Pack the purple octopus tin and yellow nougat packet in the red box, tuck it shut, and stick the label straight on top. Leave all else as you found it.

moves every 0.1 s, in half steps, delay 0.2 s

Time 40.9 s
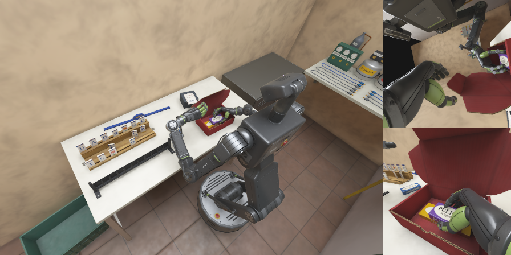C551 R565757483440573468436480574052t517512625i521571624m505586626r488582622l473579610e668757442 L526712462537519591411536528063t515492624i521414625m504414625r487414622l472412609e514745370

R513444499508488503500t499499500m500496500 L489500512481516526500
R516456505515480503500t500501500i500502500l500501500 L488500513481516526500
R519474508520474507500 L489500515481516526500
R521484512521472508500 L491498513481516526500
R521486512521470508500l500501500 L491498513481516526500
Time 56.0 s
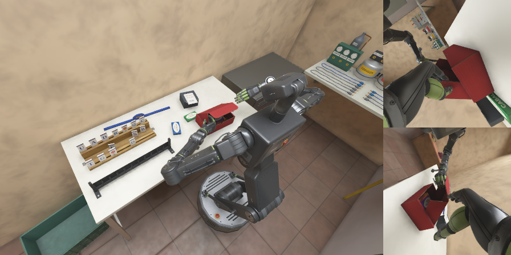C551 R603725500439578512439463430096t515487623i521606624m504606625r488607622l472604602e713694482 L542744462488520597401491489000t514463624i517449624m505451625r488448620l470450609e490709350

R479472495470512483500
R479474492470512483500
R478476489468512482500
R478478486468512482500
R476480482470512483500
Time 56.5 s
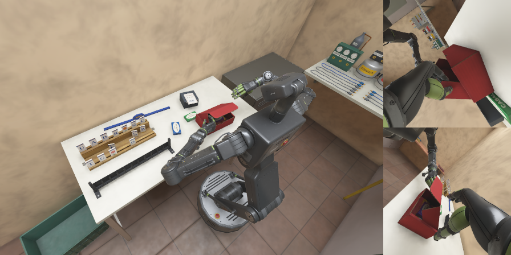C551 R598718499452588494426456450096t515487623i521606624m504606625r488607622l472604602e705700489 L542744462488520597401491489000t514463624i517449624m505451625r488448620l470450609e490709350

R476482482470512483500
R475484480470512483500
R474486478470512483500
R475488477470512483500
R475490477468512482500
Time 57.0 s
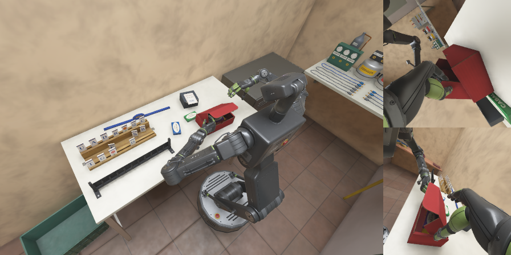C551 R591713493465589472414458472096t515487623i521606624m504606625r488607622l472604602e696703495 L542744462488520597401491489000t514463624i517449624m505451625r488448620l470450609e490709350

R473494476470512481500
R472496474471512482500
R473496473470512483500
R473498473470512483500
R473502473471512482500 Lt500484494l503503499
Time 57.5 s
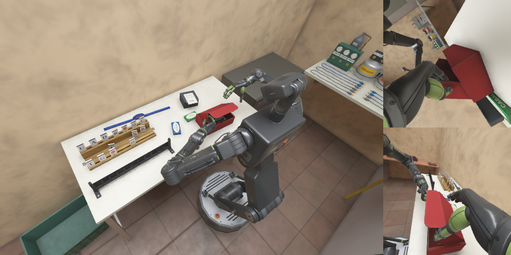C551 R583712486476582448405470496096t515487623i521606624m504606625r488607622l472604602e686706501 L542744462488520597401491489000t514463624i517449624m505451625r488448620l470450609e490709350

R473502473470514483500
R474502471470514483500
R474504471469512485500
R476506472471512486500
R476506472469512488500e486510502
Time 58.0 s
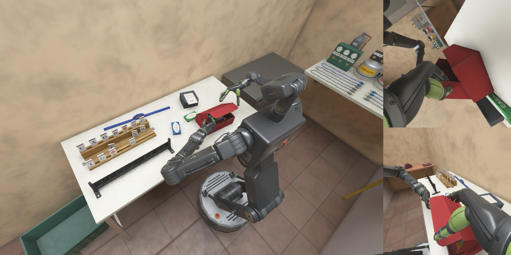C551 R576712478481569430402485512096t515487623i521606624m504606625r488607622l472604602e681708503 L542744462488520597401491489000t514463624i517450624m505451625r488448620l471450610e490709350

R482510474473510490500e490508500
R494516478483506493500
R502514484491502496500
R503506492
hold
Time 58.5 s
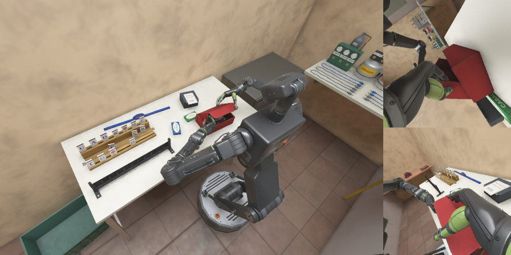C551 R572715472480554418403499522096t515487623i521606624m504606625r488607622l472604602e677711503 L542744462488520597401492490000t514463624i517450624m505451625r488448620l471450610e490709350

hold
hold
R501498498
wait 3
R502504497502502501500 Lt500492498i502507497m500503499l501502499
R505510494500504503500 Lt500501500i500501500m500501500l500500501
R506512492500504503500 L504498495t500502500i499498500m500498500r500498500l500498500
R507514493503504502500 L504498491t500504500i498496500m500495500r500495500l500497500
